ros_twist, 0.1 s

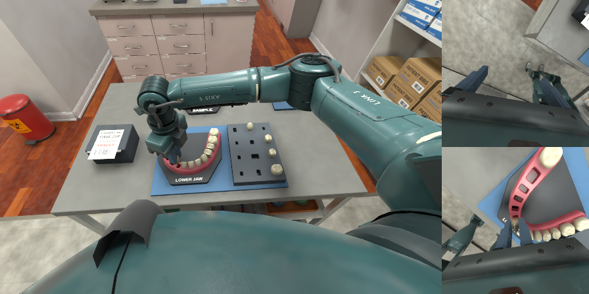R 453 -14 949, -1 0 -100, 75 -66 0, 15. L 366 443 1153, 0 0 -100, 0 -100 0, 110. Base. Head -20 52. Camera 100 -25 1409, 58 -21 -79, -34 -94 0

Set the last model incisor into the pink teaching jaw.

right_twist: {linear: {x: -0.002, y: 0.005, z: -0.047}, angular: {x: 0.00, y: 0.00, z: 0.00}}
right_gripper: {position: 0.000}
left_twist: {linear: {x: 0.000, y: 0.000, z: 0.000}, angular: {x: 0.00, y: 0.00, z: 0.00}}
left_gripper: {position: 0.110}
cmd_vel: {linear: {x: 0.000, y: 0.000}, angular: {z: 0.00}}
head: {pan: 0.00, tilt: 0.00}
